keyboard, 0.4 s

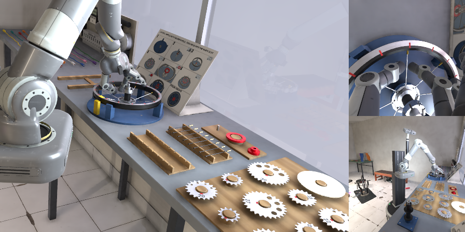R -158 492 1418, 13 90 41, 82 -33 47, 4, tips 0 -15 176, 30 107 170, 0 12 178, -30 107 170. Base. Camera 552, 6 38 92, 99 -15 0

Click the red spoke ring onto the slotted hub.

> d1 r20 k2 q1 j1 index 0 9 -7 ring 0 9 -6
